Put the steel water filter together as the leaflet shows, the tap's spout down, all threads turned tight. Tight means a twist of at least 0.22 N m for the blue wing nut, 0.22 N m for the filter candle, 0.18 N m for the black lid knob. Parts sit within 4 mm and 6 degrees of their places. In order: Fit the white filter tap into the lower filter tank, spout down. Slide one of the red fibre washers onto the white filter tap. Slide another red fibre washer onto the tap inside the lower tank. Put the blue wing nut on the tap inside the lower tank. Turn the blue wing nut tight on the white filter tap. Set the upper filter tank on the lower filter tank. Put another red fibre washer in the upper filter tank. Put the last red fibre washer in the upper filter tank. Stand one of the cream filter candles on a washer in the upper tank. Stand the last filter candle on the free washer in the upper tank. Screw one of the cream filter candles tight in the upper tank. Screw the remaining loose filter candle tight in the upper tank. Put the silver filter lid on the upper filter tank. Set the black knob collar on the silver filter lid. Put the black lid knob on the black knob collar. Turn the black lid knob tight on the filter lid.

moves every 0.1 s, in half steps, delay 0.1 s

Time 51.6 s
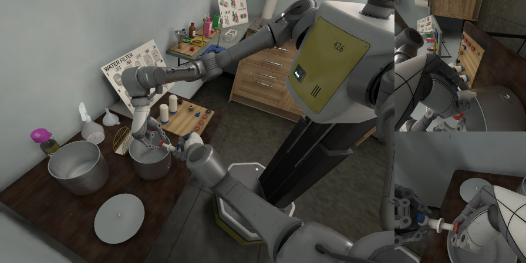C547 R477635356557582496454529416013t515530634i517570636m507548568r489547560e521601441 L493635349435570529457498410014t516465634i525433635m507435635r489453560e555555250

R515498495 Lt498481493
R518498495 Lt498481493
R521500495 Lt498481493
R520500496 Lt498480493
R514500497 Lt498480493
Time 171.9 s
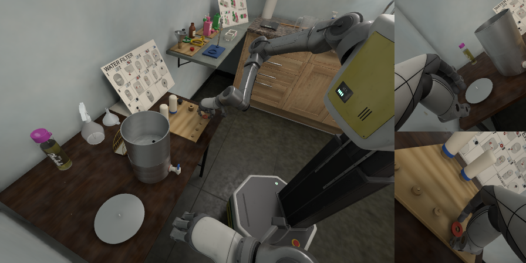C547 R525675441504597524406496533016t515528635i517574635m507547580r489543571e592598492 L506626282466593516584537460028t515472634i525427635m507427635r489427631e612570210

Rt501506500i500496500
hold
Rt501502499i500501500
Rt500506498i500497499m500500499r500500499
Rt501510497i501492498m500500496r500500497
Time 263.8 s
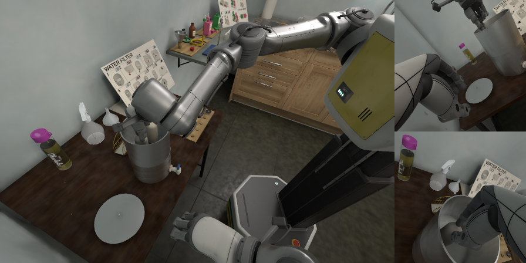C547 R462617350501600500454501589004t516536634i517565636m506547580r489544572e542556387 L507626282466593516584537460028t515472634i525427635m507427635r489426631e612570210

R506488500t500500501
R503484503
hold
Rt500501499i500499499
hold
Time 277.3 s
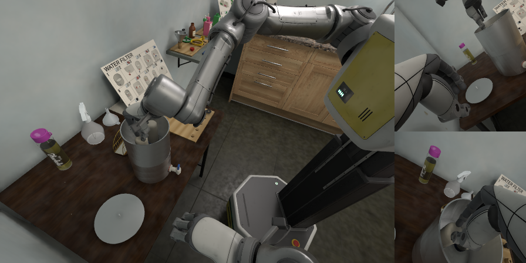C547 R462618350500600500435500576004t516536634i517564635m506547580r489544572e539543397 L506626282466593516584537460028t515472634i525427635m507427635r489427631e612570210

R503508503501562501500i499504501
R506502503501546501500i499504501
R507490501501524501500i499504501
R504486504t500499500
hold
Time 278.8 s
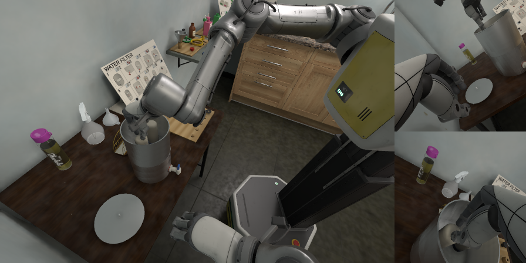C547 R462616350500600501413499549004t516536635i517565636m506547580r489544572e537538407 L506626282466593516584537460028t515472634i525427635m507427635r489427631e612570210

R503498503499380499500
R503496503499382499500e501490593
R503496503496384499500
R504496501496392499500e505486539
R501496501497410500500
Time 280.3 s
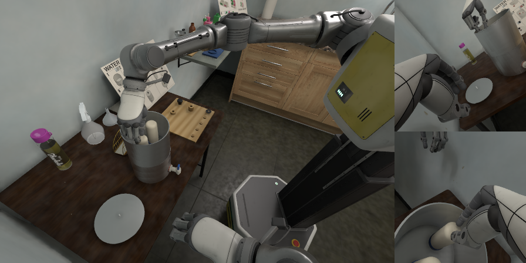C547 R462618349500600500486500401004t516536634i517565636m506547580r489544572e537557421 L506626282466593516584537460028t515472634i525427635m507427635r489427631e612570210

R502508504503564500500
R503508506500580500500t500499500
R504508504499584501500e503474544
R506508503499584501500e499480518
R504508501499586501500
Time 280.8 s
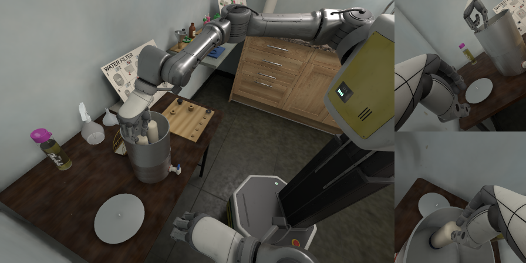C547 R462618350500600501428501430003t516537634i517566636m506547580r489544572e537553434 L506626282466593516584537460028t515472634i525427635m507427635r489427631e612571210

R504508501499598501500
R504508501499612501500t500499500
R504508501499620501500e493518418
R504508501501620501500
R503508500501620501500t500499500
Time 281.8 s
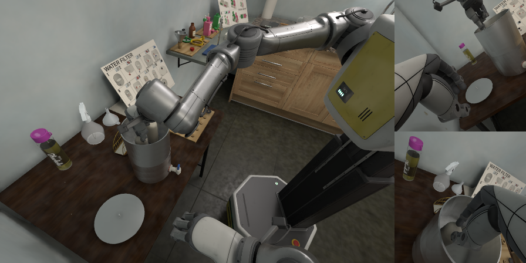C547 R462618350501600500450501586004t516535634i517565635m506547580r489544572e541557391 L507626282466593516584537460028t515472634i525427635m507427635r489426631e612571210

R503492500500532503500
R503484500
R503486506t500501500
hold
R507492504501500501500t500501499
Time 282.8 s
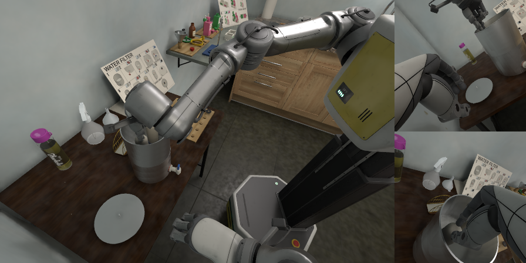C547 R462616350500600501438499578004t516536634i517565635m506547580r489544572e540552393 L506626282466593516584537460028t515472634i525427635m507427635r489427631e612571210

R505498507499428499500
R501498501499406499500e484482610
R503498500499390499500
R503498503499382499500e495486612
R504500504499380499500
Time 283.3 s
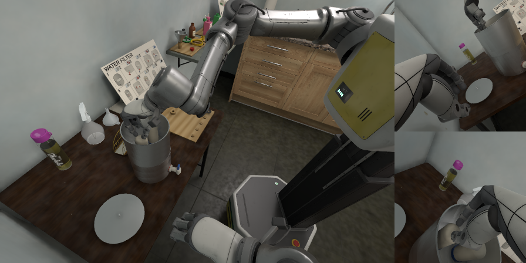C547 R462616349500600502401500510004t516536634i517565635m506547580r489544572e536546421 L506626282466593516584537460028t515472634i525427635m507427635r489427631e612571210

R504498504497384500500e505490575 Le496502502
R503498503496390499500
R501494501496404499500e502478515 Le496502502
R500494500497418500500
R499494501499426501500
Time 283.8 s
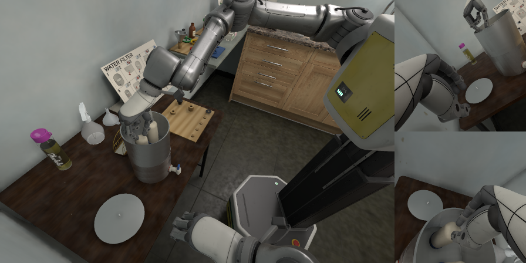C547 R462616350500600501431501427004t516536634i517565635m506547580r489544572e537542432 L506626282466593516584537460028t515472634i525427635m507427635r489426631e612571210

R501498501499424499500
R503498503499422499500e495550444
R504498501499426499500
R506502500500452500500
R507510501500480500500
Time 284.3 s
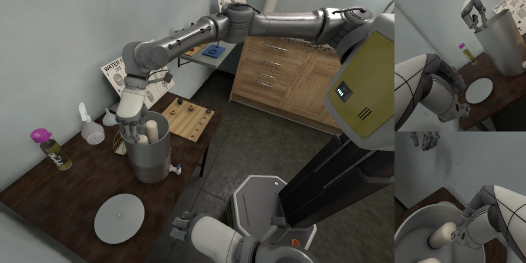C547 R462617349500600500487500401004t516536634i517565635m506547580r489544572e536552421 L506626282466593516584537460028t515472634i525427635m507427635r489427631e612571210

R507512504
R505510507500506500500
R502508504503536500500
R502506504503566500500t500499501
R503506503499580501500e502430540 Le497502500
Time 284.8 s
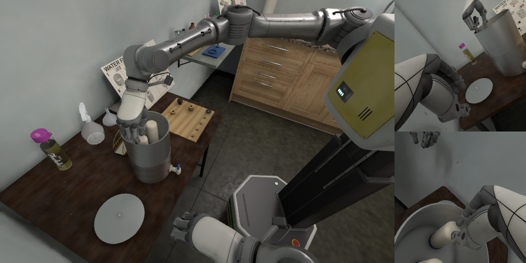C547 R462618349500600502464502407003t516536634i517565635m506547580r489544572e536549426 L506626282466593516584537460028t515472634i525427635m507427635r489427631e612571210

R504506504499576501500
R507508504497570500500
R507508501497570500500e501474493
R507508501499578501500
R504508501499592501500
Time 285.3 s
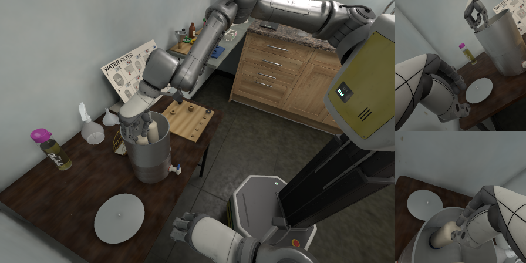C547 R462618350500600501414501449003t516537634i517566635m506547580r489544572e537536428 L506626282466593516584537460028t515472634i525427635m507427635r489427631e612571210

R504508501499604501500i499499500e495522449
R503508500499612501500t499498500e496520421
R504508498500618503500e501522395
R504508498501620501500e507534371
R504506498501608501500e514546372
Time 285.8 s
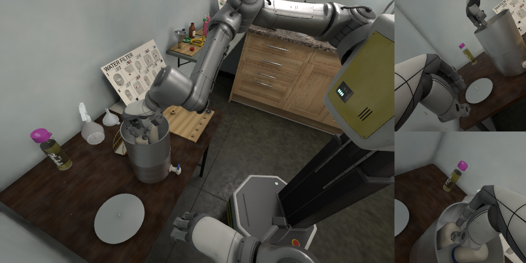C547 R462618350500600499411501545005t516535634i517564635m506547580r489544572e537540408 L506626282466593516584537460028t515472634i525427635m507427635r489427631e612571210

R504506498501586501500
R504506501501568501500
R504506501501560501500t500500501
R506506503501550501500
R507506501503528500500i499501501
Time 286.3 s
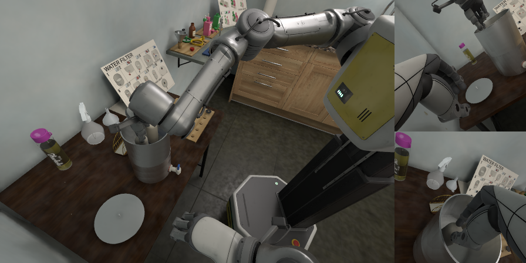C547 R462618350500600499456501590004t516535635i517565635m506547580r489544572e543550384 L506626282466593516584537460028t515472634i525427635m507427635r489427631e612571210

Rt500501500
R506508503501502501500
hold
Ri499500500
R506504503i499501500
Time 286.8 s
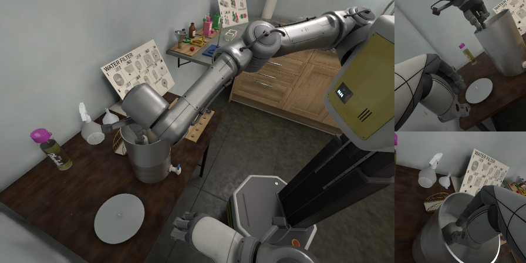C547 R462618350500600500458500591004t516535635i517565636m506547580r489544572e544553380 L506626282466593516584537460028t515472634i525427635m507427635r489427631e612571210

R507494501t500497499i499505499
R506488503501490501500t499496499i499506499
R504488504501466501500i499506499e474458558
R503490506499446501500i500502500e470446586
R506496505497436500500e476454586
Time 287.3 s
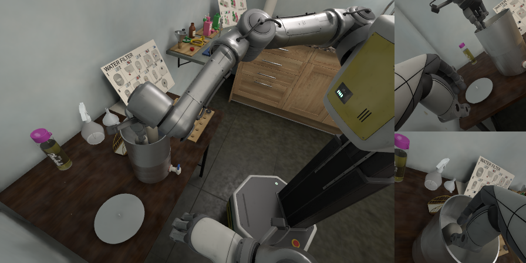C547 R462617349500600501439499579011t515532634i516570635m506547580r489544572e540544392 L506626281466593516584537460028t515472634i525427635m507427635r489427631e612570210

R504498504499420499500
R501498501500400500500i500499500
R501496501499388499500e491474614
R503498503499384499500
R503500503497414500500
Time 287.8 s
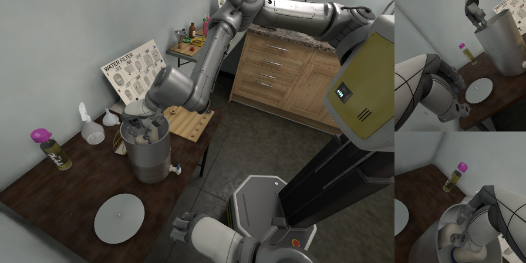C547 R462617350500600502400500495010t515532634i517569635m506547580r489544572e536536419 L506626282466593516584537460028t515472634i525427635m507427635r489427631e612571210

R501506501496460502500
R500512500t500501500
R503518500
R503522503t500499500i500501500
R503526503t500506499i500494499m500500499r500500499
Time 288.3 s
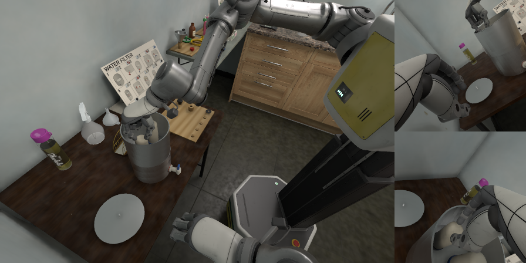C547 R462619349499600500401499486010t516532634i517570635m506547580r489544572e536539424 L507626282466593516584538460028t515472634i525427635m507427635r489427631e612571210

R502528504t500506499m500500497r500500497
Rt500506499
R502526504500516497500t500506499i501493498m500500497r500500497e498514479
R502526504500538497500t500506499e498514463
R504526504501550499500t500507499m500500498e498518449
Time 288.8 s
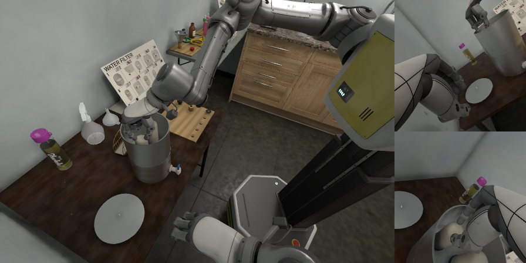C547 R462619349499600499400499498011t515531634i517568635m507547577r489544568e536539421 L507626282466593516584538460028t515472634i525427635m507427635r489426631e612571210

R504526504501554499500e499524445
R504526504501554499500e500526441
R506526503501554499500e503526438
R504526501501556499500
R504526501501556499500
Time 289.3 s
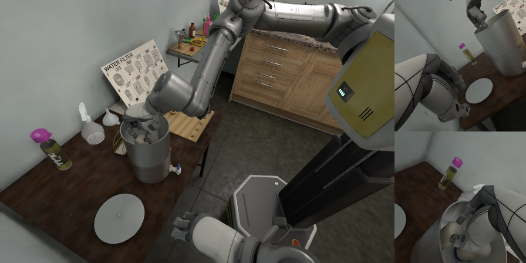C547 R462619350499600500410499543012t515530634i517569635m507547576r489544568e537541408 L507626282466593516584538460028t515472634i525427635m507427635r489426631e612571210

R506524500501556499500
R503524500501556499500
R504524501500540500500
R506524500500520500500
hold
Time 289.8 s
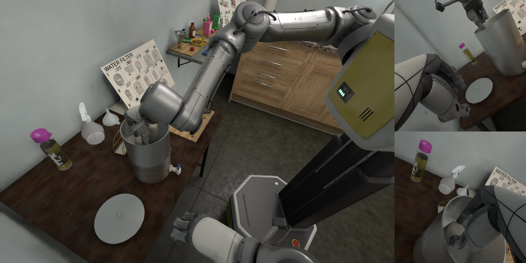C547 R462620349499600500431499573014t515528634i517570635m507547576r489544568e539546396 L507626281466593516584538460028t515472634i525427635m507427635r489426631e612571210

R507522504
hold
hold
hold
Lt499506501i499492502m499506496r500503499
Lt497518502i497478503m499519481r500517489
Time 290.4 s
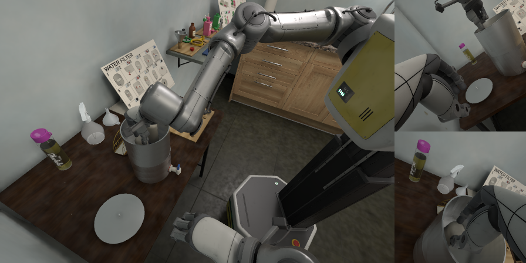C547 R462620349499600500431499573014t515528634i517570635m507547576r489544568e539546396 L507626282466593516584538460028t515472634i525427635m507427635r489427631e612571210

Lt495531501i494470501m499526460r500527470
Lt495532498i493470497m500519457r500526451
Lt497522497m500507468r501513454
Li497491497m501501486r501502473
Lm501500494r500499490
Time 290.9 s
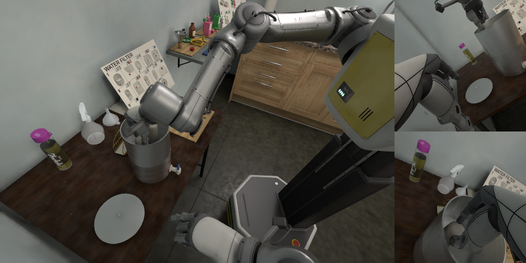C547 R462620349499600500431499573014t515528634i517570635m507547576r489544568e539546396 L507626282466593516584538460070t509508634i517389635m506454585r489457578e612571210

Lm501499496r500500496
R506520503t501506499i500495499 L493500505497502500500t501496501i500502501
R506510503t500502500i500499500 L475502512494506500500t501492500i499505500
R506496503t500499500i500501500 L450510522487510499500t502490500i500508500
R503478503500500500500 L422520535482514499500t502490500i500510500
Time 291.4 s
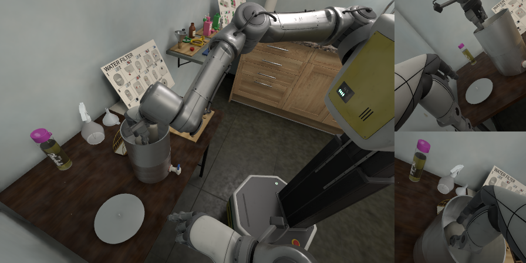C547 R462619349499600500431499573014t515528635i518570635m507547576r489544568e539546396 L503627283467593515582536457064t510504634i516395636m507453580r489457571e605570212

R505458510500498503500t500498500i500501500 L404526543476518500500t502490500i500510500
R520440529500492503500i500501500m500500501r500500501e492444547 L399528546473520500500t502489500i500510500
R538440556500486500500i499502500m500500502r500500502e491430587 L399528546473522500500t502489500i500510500
R556460584500480500500r500500503e496436621 L400530547473522500500t502489501i500511500e376470579
R568484603501474499500t500501500i499502501m500500502e504452639 L397530547473520500500t502489501i500511500
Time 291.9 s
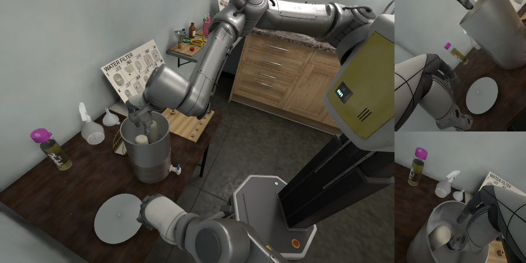C547 R466608357497600500426498567017t515526635i517572635m507547577r489544569e537532415 L477635293469595500573524436040t512488634i516410636m507453580r489457571e575566227

R573498610500472497500m500500502e514464642 L396532546473520500500t502491500i500511500
R574502611500470497500i499501500m500500502r500500501e525474642 L397534544473520500500t501493500i500511500
R573512610500470497500m500500502e533486636 L406538541476520500500t501493500i500511500
R574522608500472497500e540496628 L421540536479516500500t501492500i500506500
R574530608500472497500 L450544522486510503500t500500499i500503499
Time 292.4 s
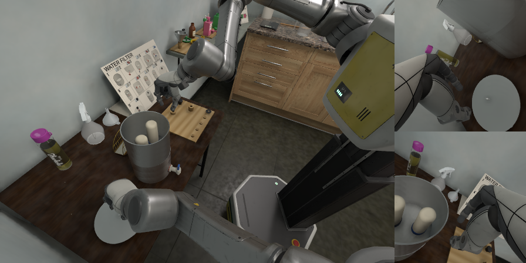C547 R484609384497600500411498546017t515527635i516574635m507547580r489544571e544524452 L451645303469594485560507420018t514475634i516427636m507453580r489457571e547555258

R573534607501472499500 L479544511492504503500t501487497i502516496m500500498r500499498
R573538604503472497500 L500532500t500499500i500502500m499500500r500499500
R571538603501472499500e572516609 Lt500498501
R571538606500472497500 Lt500498500i500501500m500500501r500500501
R571538606500472497500 Lt500500501i499497500
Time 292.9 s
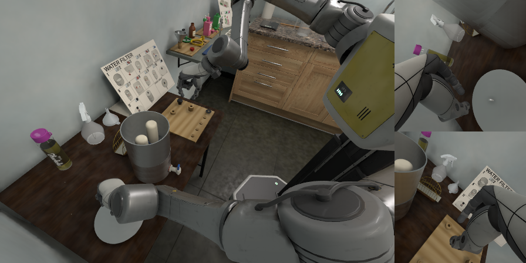C547 R503618412498600500402498522017t515527635i516574635m507547580r489544571e563528483 L445652305468593481557503418010t515469634i517433635m506453580r489456571e544559265

R571538606501472499500
R570536604500472500500e607512584 Li499495501
R568536603499472499500e612504576
R570538599499472499500e610506560
R567540596500472500500e603504548
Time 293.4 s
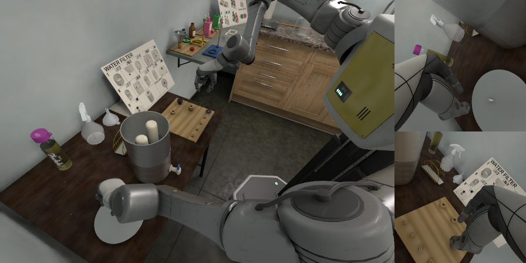C547 R521628439498600500400498496017t515527635i516574635m507547580r489544571e592531505 L445652305468593481557503418011t515469635i516431635m507453580r489456571e544559265

R558546582500476500500
R535552554501486499500
R517552523
R504532504499498499500
hold
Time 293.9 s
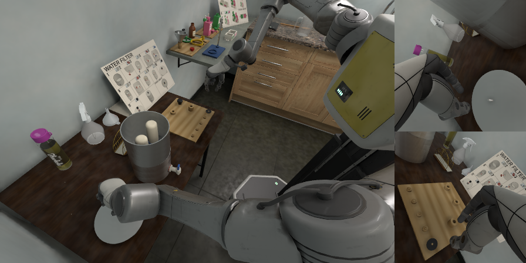C547 R531641454499600500402499482017t515527635i516574635m507547580r489544571e602535510 L445652305468593481557503418011t515469635i516431635m507453580r489456571e544559265

hold
hold
L506498500
hold
R498498496
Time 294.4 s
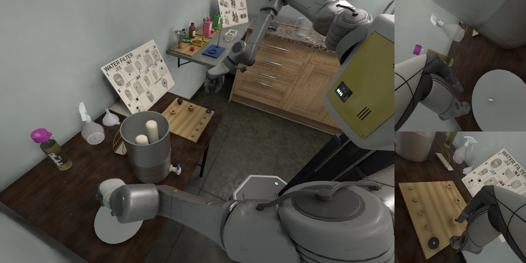C547 R531641454499600500402499481017t515527635i516574635m507547580r489544571e603535510 L445652305468593481557503418011t515469635i516431635m507453580r489456571e544559265

R498498493
R498496493
hold
hold
hold
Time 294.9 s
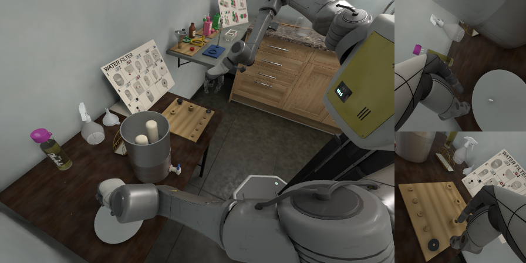C547 R530641453499600500402499481017t515527635i516574635m507547580r489544571e602535510 L445652305468593481557503418011t515469635i516431635m507453580r489456571e544559265

L506520500t500499500
L504542501
L504564504
L502574504
L504564504
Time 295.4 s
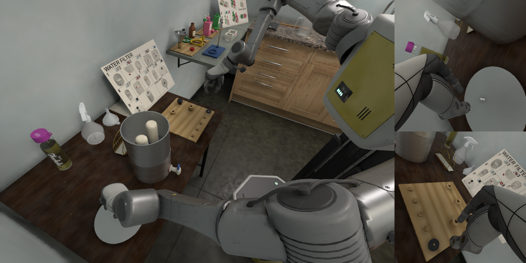C547 R530641453499600500402499481017t515527635i516574635m507547580r489544571e602535510 L445667306468593481557503418010t515468635i516431635m507453580r489456571e543568272

L503542503
L506528500
L506516500
hold
L506500500
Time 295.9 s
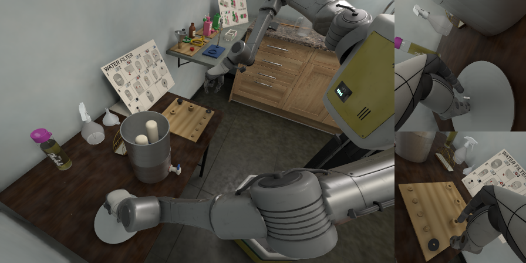C547 R530641453499600500402499481017t515527635i516574635m507547580r489544571e602535510 L445672306468593481557503418010t515468635i516431635m507453580r489456571e543573278

hold
hold
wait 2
L510498498t501495500i500503500
L514496497t501493500i500505500
hold
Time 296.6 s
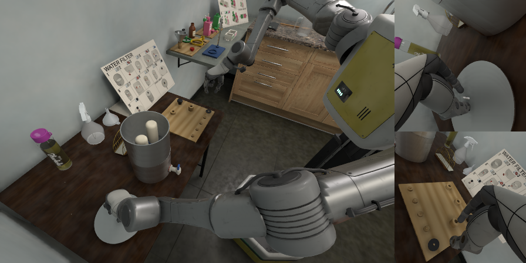C547 R530641454499600500402499481017t515527635i516574635m507547580r489544571e602535510 L445673306468593481557503418007t516466635i516432636m507453580r489456571e543573277

Lt501494500i501505500
Lt501494500i501505500
Lt501494500i501505500
Lt500498499i500505500
Lt500498499i500502500
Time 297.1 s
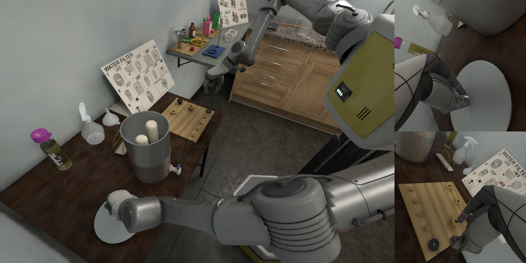C547 R530641454499600500402499481017t515527635i516574635m507547580r489544571e602535510 L445672305468593481557503418000t517458635i518439636m507453580r489456571e544574276

Lt501493498i501505498m500500499r500500499
Lt501488496i501509496m500500496r500500497
Lt501488496i502510496
Lt501489496m500500497r500500497
Lt501490497m500500497r500500497
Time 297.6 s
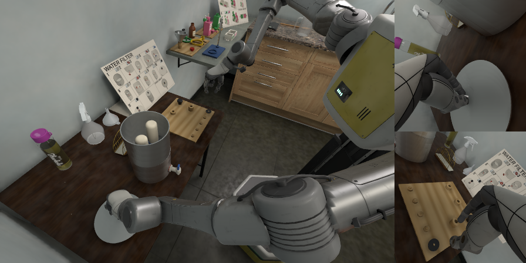C547 R530641453499600500402499481017t515527635i516574635m507547580r489544571e602535510 L445673305468593481557503418000t517456634i518440635m507453576r489456568e544574276

Lt500490497m500500497r500500497
L506494500t500490497m500500497r500500497
L506488500t501490497m500500497r500499497
L506472500
L507450498t501490496m500500497r500499497
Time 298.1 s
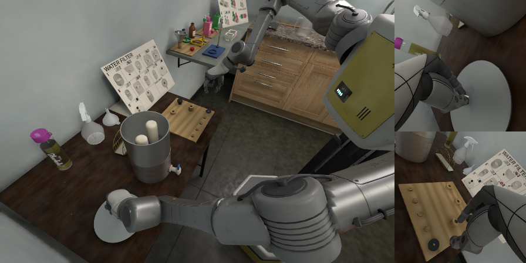C547 R530641454499600500402499481017t515527635i516574635m507547580r489544571e602535510 L445670306468593481557503418000t517456635i518440635m507453572r489455563e544572274

L508428500t501490496m500500497
L508414500t501490496m500500497r500499498
L508406500t501490497m500499498
L507400501
L507398501
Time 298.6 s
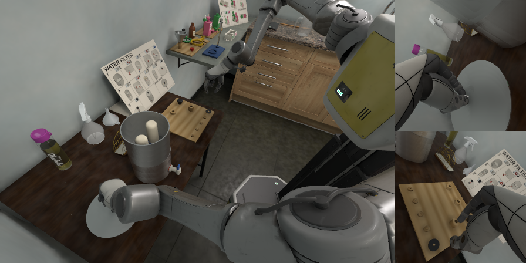C547 R530641453499600500402499481017t515527635i516574635m507547580r489544571e602535510 L445649305467592481557503418000t517456634i518440635m507452568r489454561e545558263

L507398501
L508400500
L507400498
L506400500e505416507
L507398501e507426504
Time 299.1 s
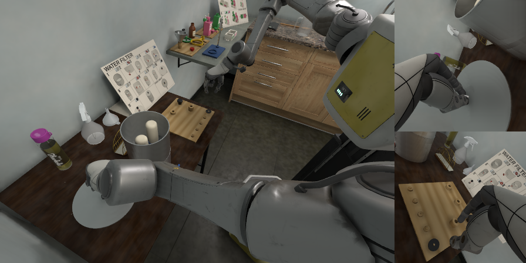C547 R530641453499600500402499481017t515527635i516574635m507547580r489544571e602535510 L445620305467593481557504418000t517456634i518440635m507452568r489454561e546535260

L509402502
L509406508
L515426525500504500500
L523456548500508500500e499470516
L530480571500510500500e493480526
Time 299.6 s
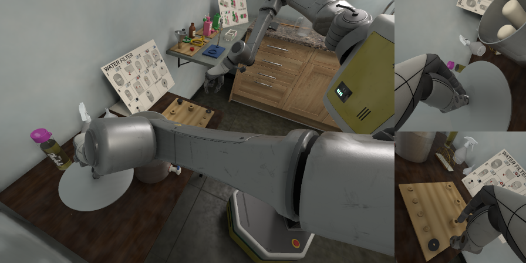C547 R530641453499600500402499481017t515527635i516574635m507547580r489544571e602535510 L449602313466593482554504416000t517456634i518440635m507452568r489454561e549521260

L535494586500512500500
L540502590500512500500
L540502590501512499500
L540502590501514499500
L540502590500514500500
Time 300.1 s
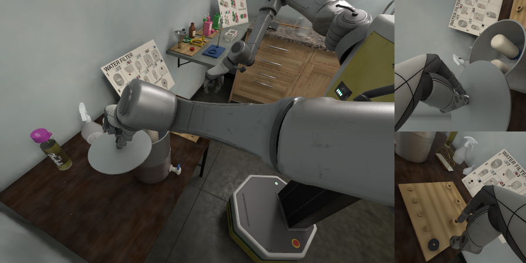C547 R530641453499600500402499481017t515527635i516574635m507547580r489544571e602535510 L457603337465593486544503410000t517456634i518440635m507452568r489454561e547521266

L540502590501514501500e483508536
L540502590503514500500
L535500581503512500500
L528500564500508500500
R503498497 L520502540500506500500
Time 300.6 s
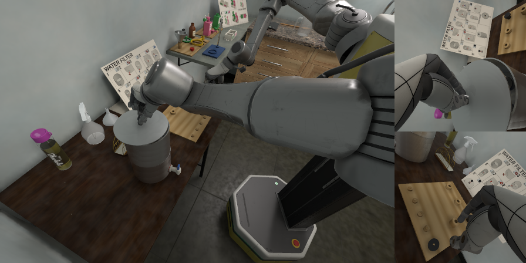C547 R530641454499600500402499481017t515527635i516574635m507547580r489544571e602535510 L465603358464593489535503407000t517456634i518440635m507452568r489454561e543523274

L512498516
hold
hold
L503498497
hold
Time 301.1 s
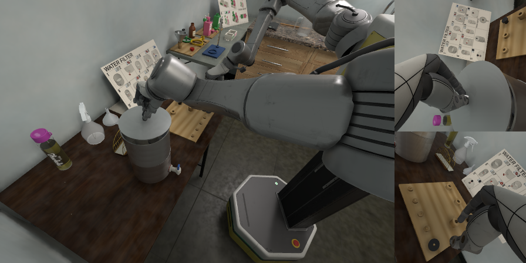C547 R530641453499600500402499481017t515527635i516574635m507547580r489544571e602536510 L466603359464593490535503406000t517456634i518440635m507452568r489454561e543523275

hold
L504498496
hold
L504498496
hold
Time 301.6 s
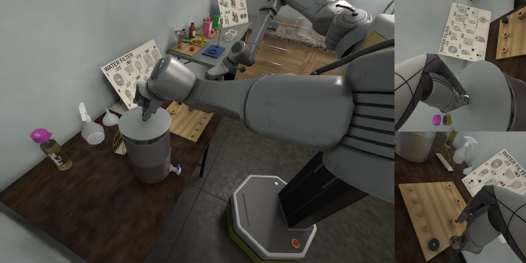C547 R530641453499600500402499481017t515527635i516574635m507547580r489544571e602536510 L466604358464593490535503406000t517456634i518440635m507452568r489454561e543523275

hold
L503512494503500500500
L503526494504500501500
L501528493
L501520496
